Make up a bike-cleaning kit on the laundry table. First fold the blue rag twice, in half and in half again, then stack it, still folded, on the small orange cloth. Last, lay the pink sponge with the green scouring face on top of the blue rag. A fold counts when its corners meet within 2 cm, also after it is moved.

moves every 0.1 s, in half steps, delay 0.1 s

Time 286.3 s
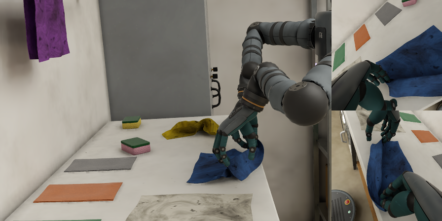C511 R557593565526596494420518442000t515539624i521553626m501551626r488547622l472549609e582516641 L540587520514599498598486488045t515483624i520425625m504422625r488422621l472420610e563542450

R506510499506496515500t500501499i500502499m501504499r500510500l500509500 Li501498500m500501500
R504508498505498517500t499496501i499508500m500505499r500507500
R504504498503498513500i498507499m500506499r500508500l501508500 Lm500499500
Rt499489501i498511499m501511500r500509500l501508500
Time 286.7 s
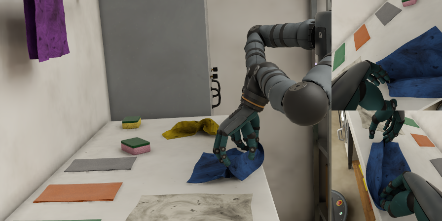C511 R557595565517599497420512441002t516539624i522555626m504555625r487555622l472557609e582519642 L540587520514599498598486488045t515483624i521423626m504423625r488422621l472420610e563542450

Rt500487500i499512499m500514500r501511499l500514500
Rt500485500i500514500m500515500r500514500
Rr500511500l500511500
Rr500508500l500507500
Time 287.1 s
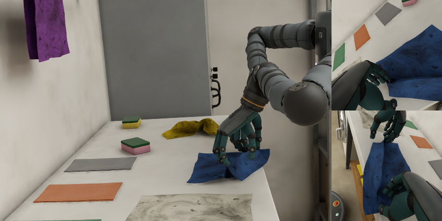C511 R558595565515599498420510440033t515523625i520571625m504572625r488569621l472571609e583520642 L540587520514599498598486488046t515483624i521423625m504422626r488422621l472420610e563542450

Rr500504500
hold
hold
hold
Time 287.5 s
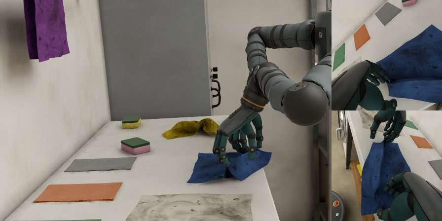C511 R558595565515599498420510440040t515519625i521574625m504575625r488575622l472577609e583520642 L540587520514599498598486488046t515483624i521423625m504422626r488422621l472420610e563542450

R501490498t500498500i500502500m500502500r500502500l500502500
R501476498503498500500
R498466499504494501500e492464494
R498464499504492501500
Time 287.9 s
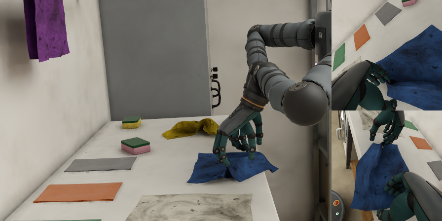C511 R557590564514599500422511439044t515518625i521576625m504576625r488576622l472578609e582516641 L540587520514599498598486488046t515483624i521423625m504422626r488422621l472420610e563542450

R493462497504488501500t500499500i500501500m500501500r500502500l500502500
R484460495505484504500
R484472495505486504500r500501500l500501500
R495488496
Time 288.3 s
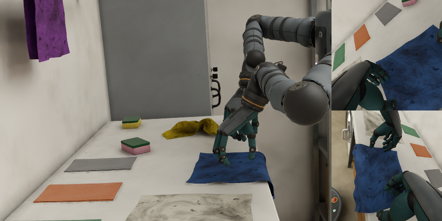C511 R554583564512599505428512432045t515517625i521577625m504577625r488578622l472580609e581508640 L540588520514599498598486488046t515483624i521423625m504422626r488422621l472420610e563542450

hold
hold
hold
hold
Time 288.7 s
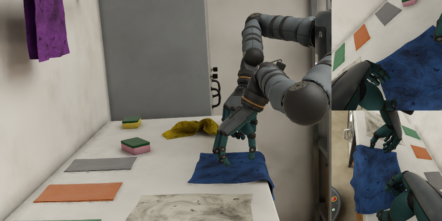C511 R554582564512599505428512432045t515517625i521577625m504577625r488578622l472580609e581508640 L540587520514599498598486488046t515483624i521423625m504422626r488422621l472420610e563542450

R500502500
hold
hold
hold
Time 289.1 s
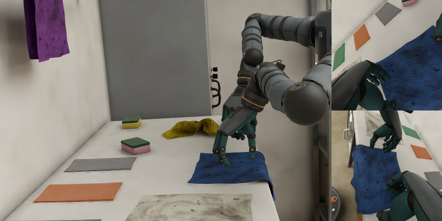C511 R554583564512599505428512432045t515517625i521577625m504577625r488578622l472580609e581508640 L540587520514599498598486488046t515483624i521423625m504422626r488422621l472420610e563542450

R503500500
hold
hold
hold
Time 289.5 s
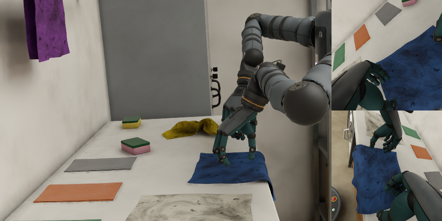C511 R554583564512599505428512432045t515517625i521577625m504577625r488578622l472580609e581508640 L540587520514599498598486488046t515483624i521423625m504422626r488422621l472420610e563542450

hold
hold
hold
hold
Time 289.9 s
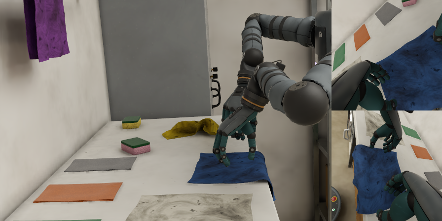C511 R554583564512599505428512432045t515517625i521577625m504577625r488578622l472580609e581508640 L540587520514599498598486488046t515483624i521423625m504422626r488422621l472420610e563542450

hold
hold
hold
R502500501500502500500
R499502504500512500500 L501498496502500501500
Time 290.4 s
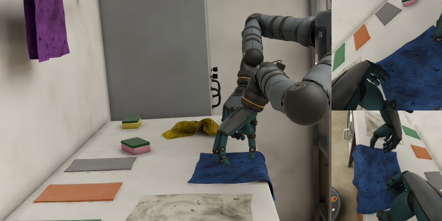C511 R554583564512599505428512432045t515517625i521577625m504577625r488578622l472580609e581508640 L540587520514599498598486488046t515483624i521423625m504422626r488422621l472420610e563542450

R498504509497524500500 L501498493
R497504510497530500500 L502500491503502503500
R497504510498530499500 L502502491504502501500
R498506509500528500500 L502500491504502501500
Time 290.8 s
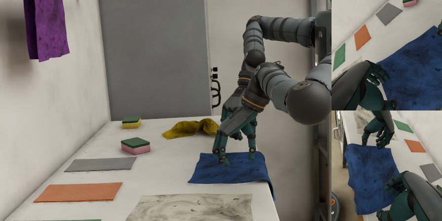C511 R553584566513599501417511446045t515517625i521577625m504577625r488578622l472580609e582511641 L540587518513599500598487487046t515483624i521423625m504422626r488422621l472420610e565541447

R498508506499528502500 L501500493503502503500
R499508504499528502500 L501502493502502504500
R499508504500528500500 L501502493503502503500
R499508504500530500500e485506490 L502502494503502503500
